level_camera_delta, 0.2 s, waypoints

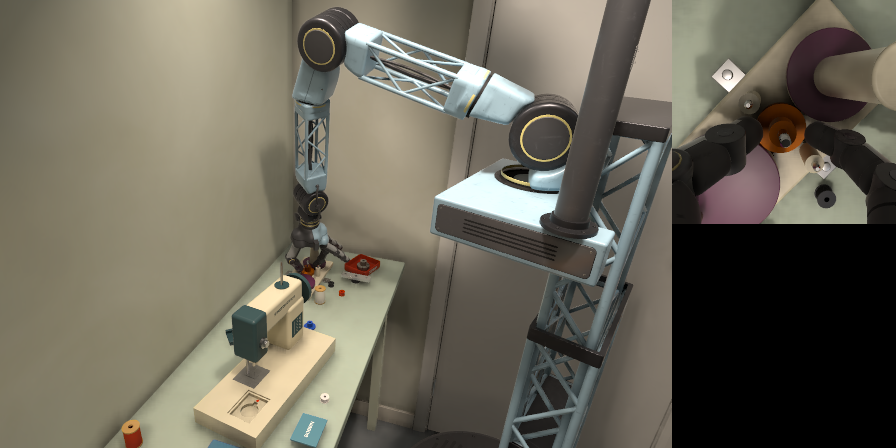R -67 766 1333, -3 96 26, 91 -8 40, 32, tips 0 -29 176, 30 125 157, 0 27 178, -30 124 158. Camera 817, 1 42 91, 100 -3 0

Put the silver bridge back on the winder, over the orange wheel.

R500497500500500500499t500500500i500500500m500500500r500500500
